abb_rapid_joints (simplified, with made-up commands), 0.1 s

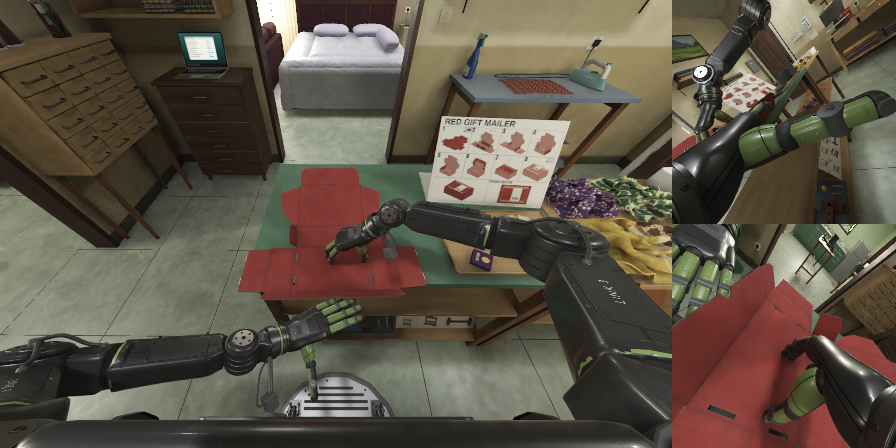R joints 70 31 -94 85 101 -45 -47, 464 -34 818, 1 1 -100, 2 100 1, 86, tips 14 -4 124, 24 97 125, 6 97 125, -9 40 66, -21 39 59. L joints 29 51 -90 120 146 14 -110, 264 12 776, 20 -45 -87, -36 79 -49, 96, tips 122 -1 31, 27 -143 96, 4 -155 101, -18 -146 97, -38 -121 88. Torso joints 434. Base. Head 0 49. Camera 97 1 1400, 66 0 -75, 0 -100 0
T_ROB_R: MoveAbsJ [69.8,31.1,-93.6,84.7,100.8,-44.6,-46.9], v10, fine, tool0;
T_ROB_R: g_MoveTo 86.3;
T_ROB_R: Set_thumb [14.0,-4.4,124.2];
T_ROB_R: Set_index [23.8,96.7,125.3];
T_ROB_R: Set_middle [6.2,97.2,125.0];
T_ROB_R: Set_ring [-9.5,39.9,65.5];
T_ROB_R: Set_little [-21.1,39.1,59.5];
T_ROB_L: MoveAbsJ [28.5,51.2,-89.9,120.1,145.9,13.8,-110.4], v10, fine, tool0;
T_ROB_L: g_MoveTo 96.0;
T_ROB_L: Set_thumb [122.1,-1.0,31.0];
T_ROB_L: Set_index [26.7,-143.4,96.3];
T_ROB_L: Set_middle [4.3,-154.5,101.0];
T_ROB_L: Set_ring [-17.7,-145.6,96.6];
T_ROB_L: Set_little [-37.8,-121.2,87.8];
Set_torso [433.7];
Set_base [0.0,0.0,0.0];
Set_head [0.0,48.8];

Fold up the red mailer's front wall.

T_ROB_R: MoveAbsJ [68.5,30.9,-93.7,83.6,101.4,-44.4,-48.6], v80, fine, tool0;
T_ROB_R: g_MoveTo 70.6;
T_ROB_R: Set_thumb [14.0,8.6,125.2];
T_ROB_R: Set_index [23.7,96.3,125.5];
T_ROB_R: Set_middle [6.2,90.2,126.0];
T_ROB_R: Set_ring [-9.5,39.9,65.7];
T_ROB_R: Set_little [-20.9,39.1,59.5];
T_ROB_L: MoveAbsJ [46.0,50.0,-102.5,124.1,160.9,23.8,-114.3], v800, fine, tool0;
T_ROB_L: Set_thumb [121.7,-0.4,31.7];
T_ROB_L: Set_index [26.9,-144.3,96.2];
T_ROB_L: Set_middle [4.8,-156.1,98.2];
T_ROB_L: Set_ring [-17.7,-145.0,97.0];
T_ROB_L: Set_little [-43.8,-123.2,83.8];
Set_base [-0.1,0.0,0.0];
